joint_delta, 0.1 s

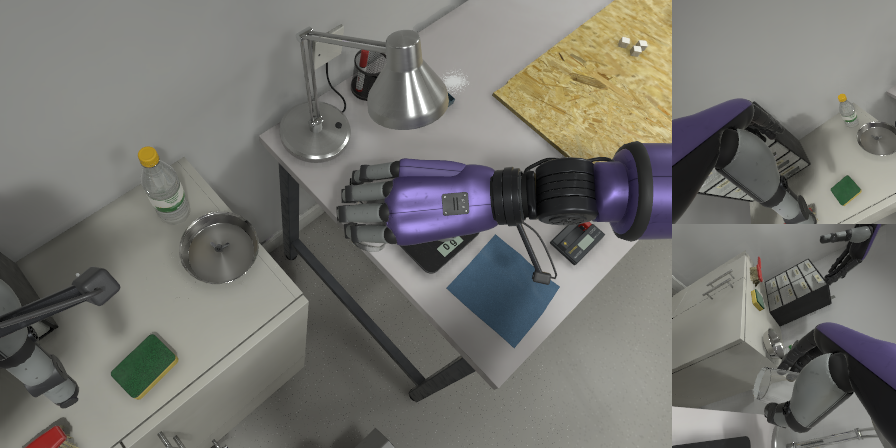R joints 49 89 -63 131 64 -16 -17, 647 -409 901, 55 6 -83, 39 87 31, 66, tips 27 33 217, 36 126 219, 7 125 219, -22 121 213, -48 124 191. L joints 89 19 -52 107 53 -117 65, 736 96 1194, 0 0 -100, -100 0 0, 168, tips 26 19 216, 37 -182 218, 7 -183 219, -22 -184 212, -49 -181 180. Torso joints 413. Camera 424 -39 1750, 28 -33 -90, -66 -75 7

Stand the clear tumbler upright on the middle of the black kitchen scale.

R482533487496493529408485t502534493i499481496m501490498r500497499l500500500 L500500500501499500501500t500500500r500500500
